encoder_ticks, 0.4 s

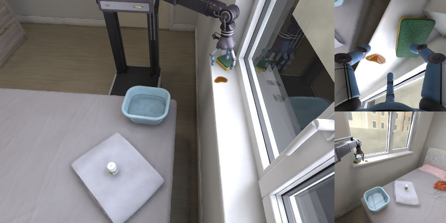R joints -54 164 164 -2 -80 -41, 538 647 504, 14 12 -98, -10 99 10, 97, tips 0 -57 147, 49 28 147, -49 28 147. Torso joints 751. Camera 1431 398 1198, -61 -3 -79, -7 100 2
1437,164,164,2020,1139,1576,97,0,-57,147,49,28,147,-49,28,147,751

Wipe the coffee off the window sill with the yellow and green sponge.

1438,164,164,2020,1139,1576,98,0,-57,147,50,28,147,-50,29,147,737
